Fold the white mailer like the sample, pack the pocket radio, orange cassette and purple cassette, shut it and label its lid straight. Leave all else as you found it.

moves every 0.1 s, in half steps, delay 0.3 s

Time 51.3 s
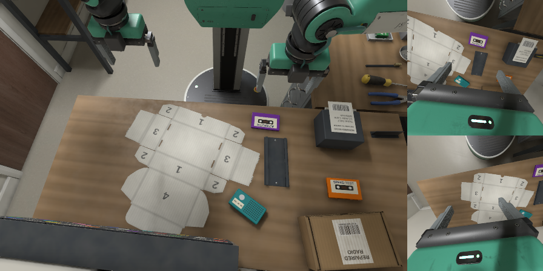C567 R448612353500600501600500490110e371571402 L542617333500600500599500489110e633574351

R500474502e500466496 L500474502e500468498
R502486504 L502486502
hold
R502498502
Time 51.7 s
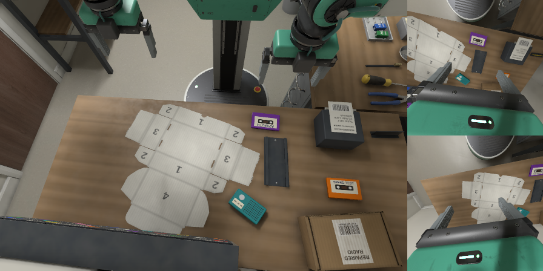C567 R448605353500600501600500490110e371563402 L542610333500600500599500489110e633566351

hold
hold
hold
B499493500
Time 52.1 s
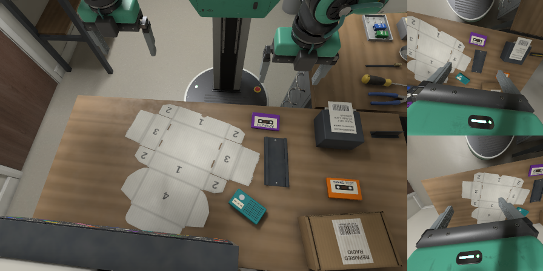C567 R448604353500600501600500490110e370563402 L542610333500600500599500489110e633566351

B496480500
B493466500
B491454499
B490445499
B489442500
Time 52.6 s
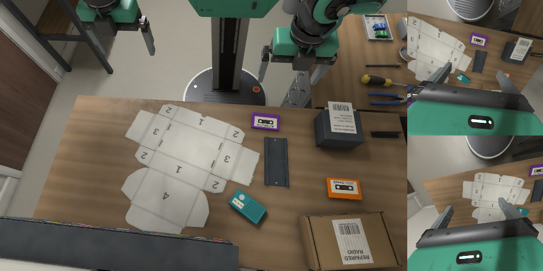C567 R445604354499600501600501490110e363563404 L539610334499600501599501490110e626566353

B489443500
B490448499
B492457499
B494469500
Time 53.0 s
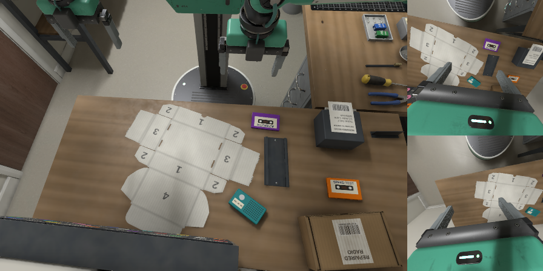C567 R420604361500600501600500490110e339563412 L514610341500600500599500489110e602566360

B497484500
hold
hold
hold
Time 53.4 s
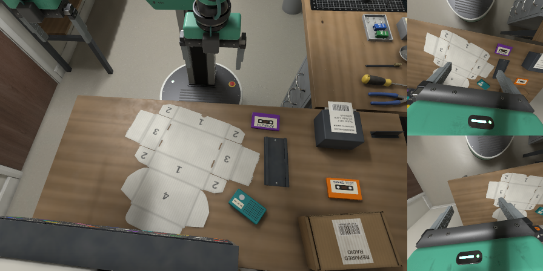C567 R403604366501600501600499490110e326562415 L497609346500600500599500489110e589566364

hold
hold
hold
hold
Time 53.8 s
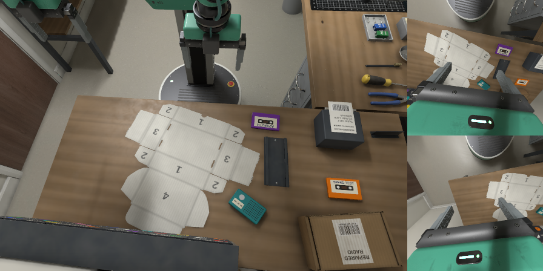C567 R405604366500600501600500490110e326563416 L499610346500600501599500489110e589566364

hold
R524524487500504500500 L504522488500504500500
R543550473500508500500 L503544476500508500500
R559566463500510500500 L505564464500510500500
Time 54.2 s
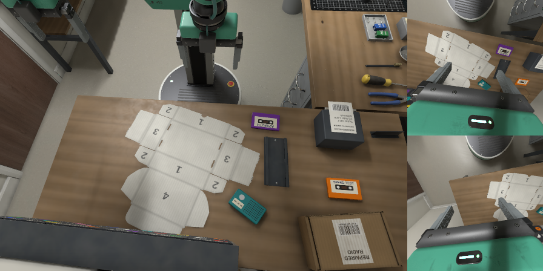C567 R403604366500600501599500490110e326563416 L498610346500600500599500489110e588566364

R565570458500510500460e542504429 L505570458500510500460
R565574458498510500460e548508427 L505572458500510500460
R565574460498510500460e548514429 L503572460498512500460
R565574460498512500460e552520429 L503572460498512500460
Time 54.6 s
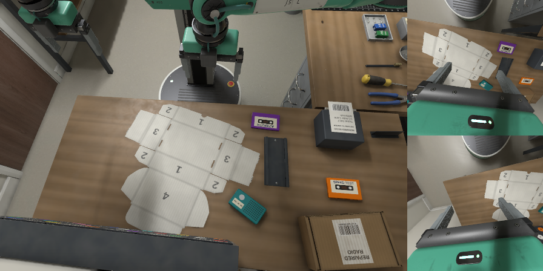C567 R413615360500600501599500484110e333564403 L498620340500600501599500483108e588573362

R565574458498512500460e558524429 L503572458498512500460
R567574458498512498460e560528433 L505572456498510500460
R565574458498510498471 L505572458498510500500
R565574458498510500500 L503572458500512502500
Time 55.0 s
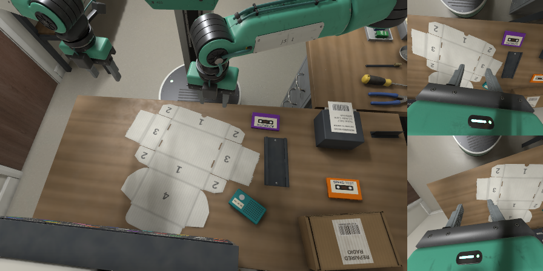C567 R427632351500600501597501476037e345567388 L499636331500600501597500475029e587581359

R565574458498512500500 L503570460500512500500e482530488
R565574458498512500500 L503574462498510500500
R561576459500510498500e567542452 L503574466498510500500
R551582465498508498500 L503576476
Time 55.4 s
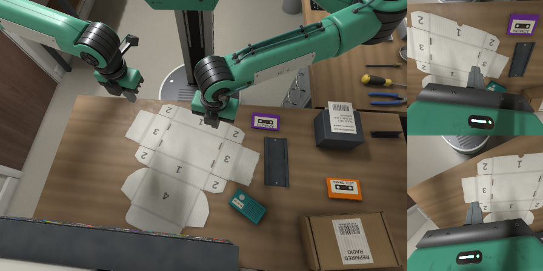C567 R441648342499600501595501469000e359574375 L500652321500600501594501467000e584589357

R539588475498508500500 L502574484498504500500
R522578487 L500560494
R508558494 L498542498
R502532500 L498522502
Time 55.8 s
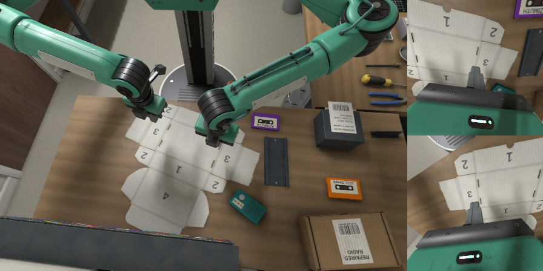C567 R453666334500600500593500462000e372584366 L500669314500600501592500462000e581597356

R500516502 L498510502500502500500
L500502502
L500500502500500500500
hold
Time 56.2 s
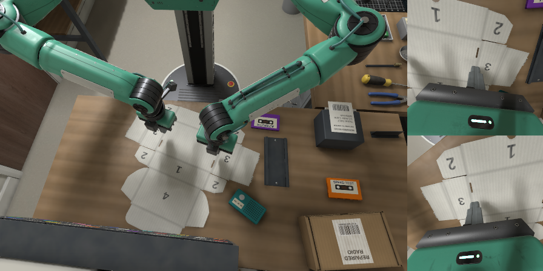C567 R456677332499600500592501461000e374590365 L500677313500600500592500461000e581600356

R498498502
hold
hold
L498496504
R498498504
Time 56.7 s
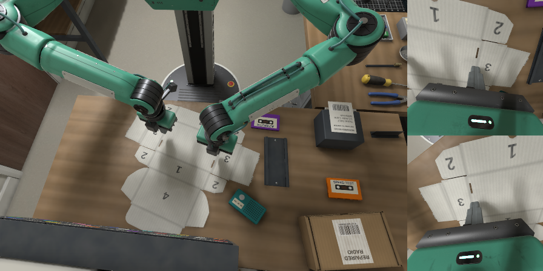C567 R456678332500600500592500461000e374590365 L500677313500600500592500460000e581600356

L498496504
hold
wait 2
R498510502 L498510502
R498524502 L496524502
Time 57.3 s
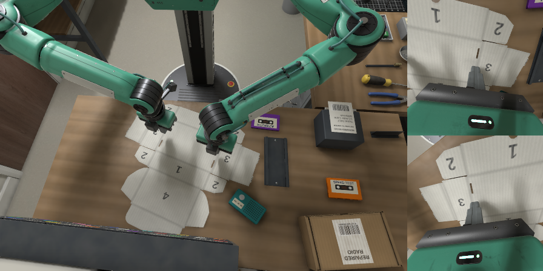C567 R455678333500600500592500461000e374590365 L500677313500600500592500460000e581600356

R498532500 L496530500
R500532500500500498500 L496528500
R500528502 L496524500
R498522502 L498520502
R498512502 L498512502
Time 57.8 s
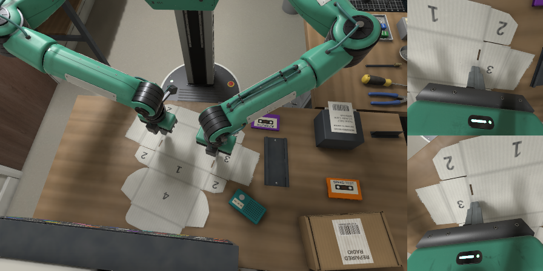C567 R455683332500600500592500461000e374594365 L499682313500600500592500460000e579603355

R498506502 L500506502
hold
hold
R488508502500498500500 L490508510500496500500e488500494
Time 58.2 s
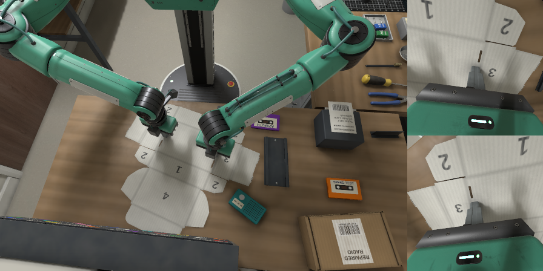C567 R455686332500600500592500461000e375595365 L499685313500600500592500460000e579605355

R476508505500492500500 L480508520500490500500
R460510507500486502500 L469510533500486500500
R452512509500484502500 L463512539502484500500
R448512511500482500500e464496517 L459512545502482500500
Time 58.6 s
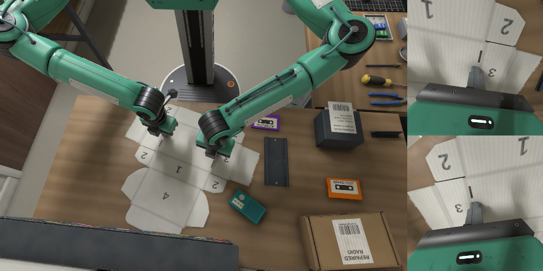C567 R454686332501600500592499462000e373595365 L498685314500600499593500462000e578604355

R448512513500478500500 L461512549502480500500
R450512511500478502500 L463512551500478500500
R456512511500478502500 L465512551500478500500
R464512511500480502500 L469512549502480502500
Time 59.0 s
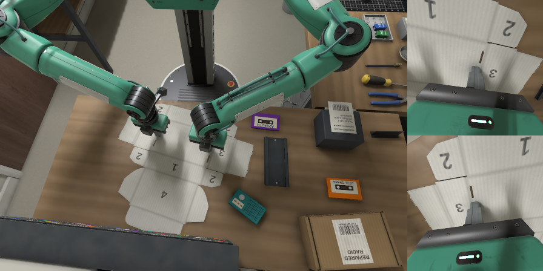C567 R446686334501600500597499474000e366593369 L492685321500600499597500474000e575605353

R470512509500482502500 L475514545502482502500
R478512509500486502500 L481512538502486502500
R482512506500490502500 L487512530502490500500
L490514520
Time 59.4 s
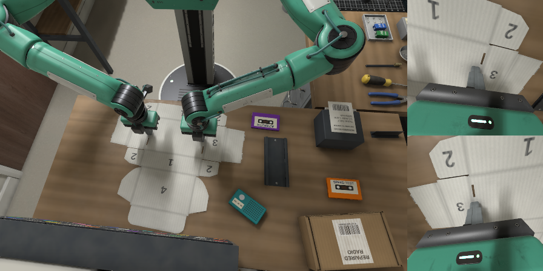C567 R439686335501600500599499489000e360593372 L486685329500600499599500489000e572607353

R490508502500498500500 L494510512502498500500
R492494502 L496492510e498492498
R492476500 L500472504
R482460486 L519458478500502500500
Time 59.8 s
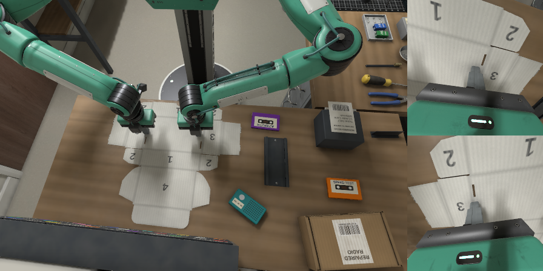C567 R437686336501600500600499495000e359592373 L484685333500600499600500496000e572607353

R465458471500502502500 L541460453
R449472453500504502500 L556476435500504500500
R441488441500504500500 L562490425
R437496439500504500500 L562496423500504500500e522492509
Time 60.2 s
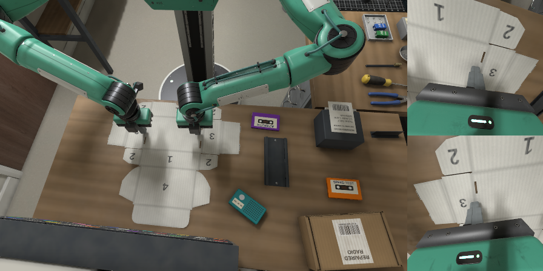C567 R433681334501600500600499495000e356589375 L486680330500600500600499495000e575603353

R441496445500504500500 L558496429500504500500e514492506
R455494459498504500500 L547494443500504500500
R469496473 L533496461
R482496484 L519496478498502500500
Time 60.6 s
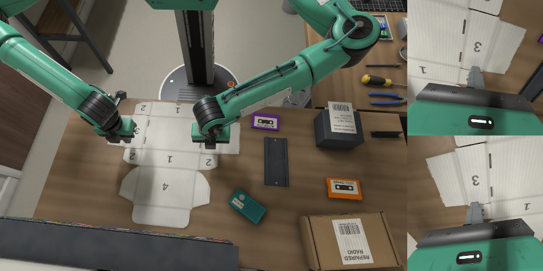C567 R421679321500600501600500492000e353589377 L499678314500600500600500492000e581601356

R492498494 L510500492
R498498500500502500500 L504500498
hold
hold
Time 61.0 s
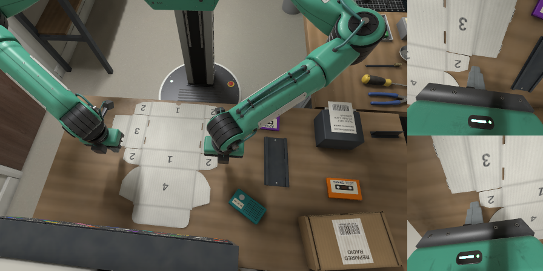C567 R415678315500600500600500490000e352590377 L505677306500600500600500490000e582601356

hold
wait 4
R500512502e508504494 L500512504
R498526502 L498526504
R498534502 L498532504
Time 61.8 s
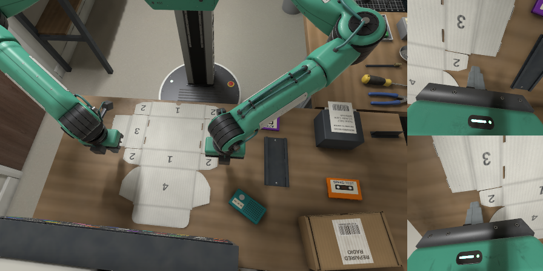C567 R415678315500600500599500490000e352590377 L506677306500600500600500490000e582601356

R496532504 L498530502
R498528504 L500526502
R498522504 L500522504
R500512504500498502500 L500514504
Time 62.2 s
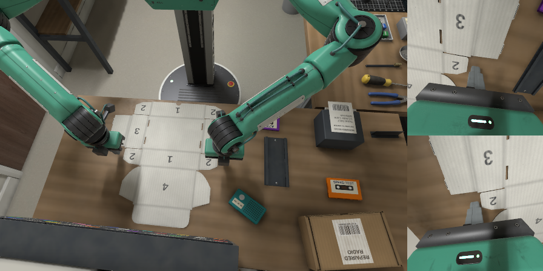C567 R414684315500600500599500490000e353592377 L505683306500600500600500490000e581604356

R500506502
R500508502500500500500 L500508502
hold
hold
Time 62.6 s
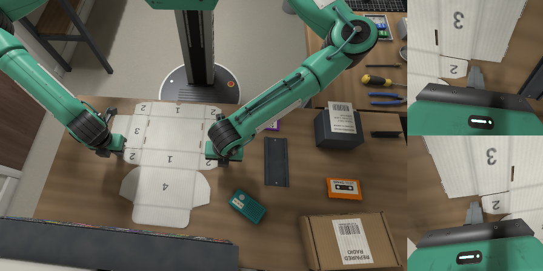C567 R414687316500600500600500490000e353594376 L505686306500600499600500490000e581606356

R510506502 L488506504
R518504500 L480504504
R520502500 L478502505
L488502504500502502500
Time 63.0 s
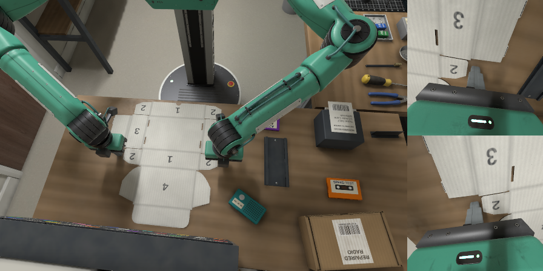C567 R414687316500600500599500490000e354594376 L505686306500600500600500490000e580606356

R506494502498500492500 L494494504500500510500
R504484504498500484500 L496484504502500518500
R506476504497500476500 L494476504503500524500e526502513
R508474502495500472500 L492474504503500526500e528502515
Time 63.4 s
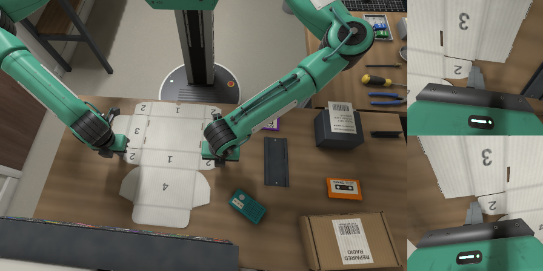C567 R416687315500600500600500490000e354594376 L503686307500600500599500490000e580606356

R512476502495500472500 L490474504501500526500e526506515
R510480502497498478500 L490482504501500522500
R496500502500500500500 L504502502500500500500
R482522504503500524500 L520522500499500478500
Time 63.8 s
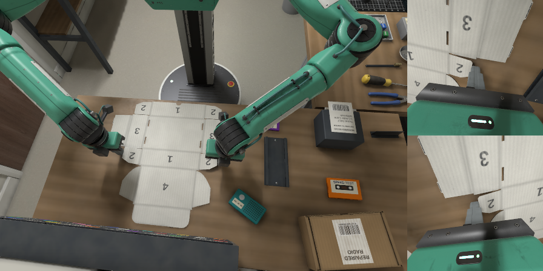C567 R417683315517599498598483490000e347596382 L502682307483599502598517490000e587607360

R482528502503500532500 L518526498497500468500
R490522500503500528500e543486465 L510522500495500472500
R496512502502500520500e535488473 L502514502498500480500
R500506504e522500483 L502506504500500490500
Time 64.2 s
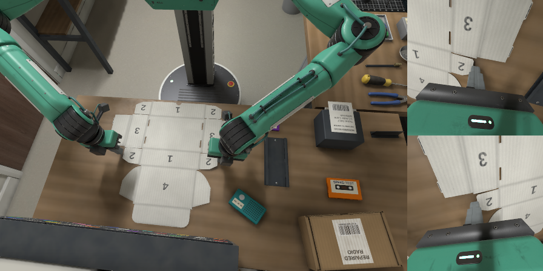C567 R415685316512599499599488490000e349595379 L504684307487599502599513490000e584606358

R500504504500500504500e510504492 L502502502500500496500
Re506506496 Le496502498
hold
hold
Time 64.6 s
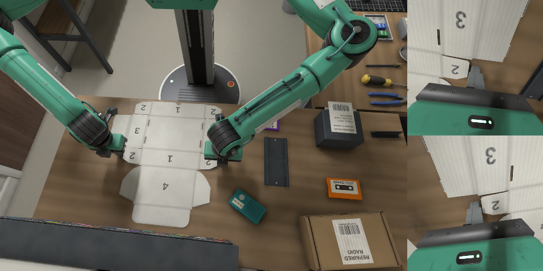C567 R415687316500600500600500490000e354593376 L504686307499600500599501490000e580606356

R508500504498500484500 L492500506500500516500
R516496504497500468500 L486496506503500530500
R520486504497500462500 L482486506505500538500
R518476502495500462500 L484476504505500538500
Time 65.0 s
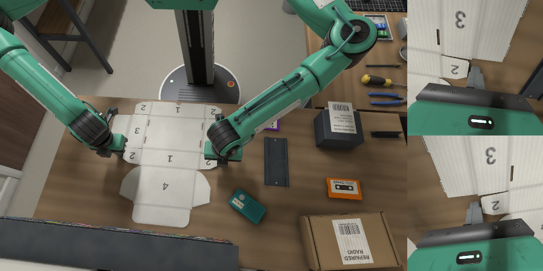C567 R415687316501600500600499491000e352594377 L504686307499600500599501490000e581606357

R520470500495500462500 L482472504503500538500
R524470501495500462500 L476470507503500538500
R528470499495498468500 L470472507503500532500
R534474499497498478500 L464474507503500522500
